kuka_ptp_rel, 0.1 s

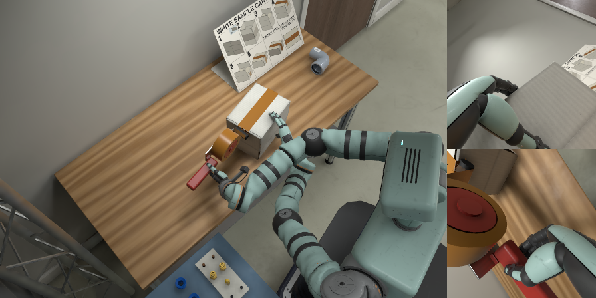R joints 85 3 -78 63 57 -109 -61, 606 63 202, 99 -16 3, -1 -22 -98, 15, tips 18 26 104, 17 55 105, 4 52 105. L joints 69 -12 -90 48 -28 -73 142, 530 -249 135, 80 -38 -46, -41 20 -89, 81, tips 13 10 103, 18 -89 104, 3 -90 105. Torso joints 262. Base. Camera 173 512 1419, 31 -38 -87, -81 -58 -4

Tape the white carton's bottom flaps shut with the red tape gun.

R: PTP_REL {A1 -0.10, A2 0.42, A3 0.14, A4 0.76, A5 0.18, A6 -0.50, A7 0.25}
R: GRIP(0.0)
L: PTP_REL {A1 0.01, A2 -0.04, A3 -0.01, A4 -0.07, A5 0.00, A6 0.02, A7 0.01}
L: GRIP(71.6)
